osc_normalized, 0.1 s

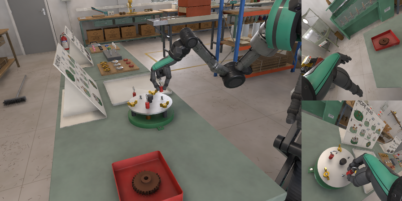R 372 -513 121, 0 0 -100, 54 -84 0, 8, tips 14 34 124, 24 57 126, 6 57 125, -10 43 56, -22 42 51. L 460 1 264, 0 0 -100, -100 0 0, 96, tips 15 12 123, 21 -106 124, 4 -106 125, -13 -107 122, -28 -104 102. Camera 891 87 468, -54 -71 -46, -77 63 -6

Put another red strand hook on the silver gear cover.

[-0.002, 0.005, -0.013, -0.005, -0.006, 0.000, 1.00, 0.000, 0.000, 0.000, 0.000, 0.000, 0.000, 0.000, 0.000, 0.000, 0.000, 0.000, 0.000, 0.000, 0.000, 0.000, 0.000, 0.000, 0.000, 0.000, 0.000, 0.000, -1.00, 0.000, 0.000, 0.000, 0.000, 0.000, 0.000, 0.000, 0.000, 0.000, 0.000, 0.000, 0.000, 0.000, 0.000, 0.000]
